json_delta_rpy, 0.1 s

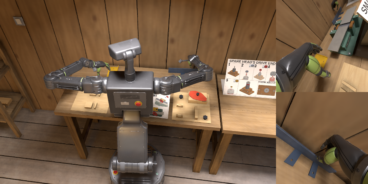R 612 -461 106, 21 -14 -97, 98 3 21, 15, tips 15 25 124, 15 68 125, 6 43 74, -10 40 66, -21 39 59. L 402 258 186, 11 -14 -98, -68 71 -18, 89, tips 16 6 124, 21 -99 125, 4 -99 125, -13 -99 121, -27 -98 106. Base. Camera -1079 -141 1501, 69 6 -72, 5 -100 -3

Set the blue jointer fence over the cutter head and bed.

{"right": {"position": {"x": 3.2, "y": -0.1, "z": -4.0}, "rotation": {"roll": -0.4, "pitch": 0.0, "yaw": -1.4}}, "left": {"position": {"x": 0.1, "y": 21.4, "z": -2.5}, "rotation": {"roll": -0.5, "pitch": -0.8, "yaw": -2.5}}}
